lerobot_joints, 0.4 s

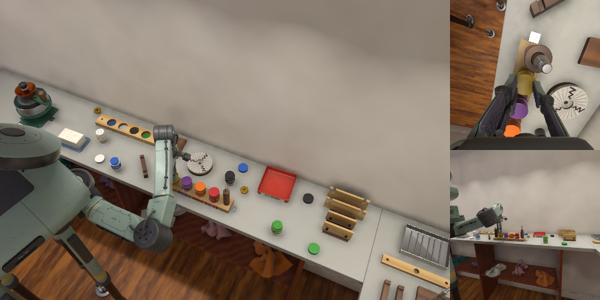R joints 89 103 -68 127 114 -99 -76, 547 -129 92, 0 0 -100, 87 49 1, 26. Torso joints 616. Base. Camera 13 -867 1405, 46 39 -80, 64 -77 -1
{"j1.pos": 88.7, "j2.pos": 102.7, "j3.pos": -67.8, "j4.pos": 127.4, "j5.pos": 113.8, "j6.pos": -98.8, "j7.pos": -75.9, "grip.pos": 22, "t1.pos": 616.0, "forward.pos": 0.0, "left.pos": 0.0, "turn_left.pos": 0.0}

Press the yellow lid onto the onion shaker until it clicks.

{"j1.pos": 88.8, "j2.pos": 102.4, "j3.pos": -70.1, "j4.pos": 128.2, "j5.pos": 112.3, "j6.pos": -97.2, "j7.pos": -76.0, "grip.pos": 22, "t1.pos": 615.0, "forward.pos": 0.0, "left.pos": -0.2, "turn_left.pos": 0.0}
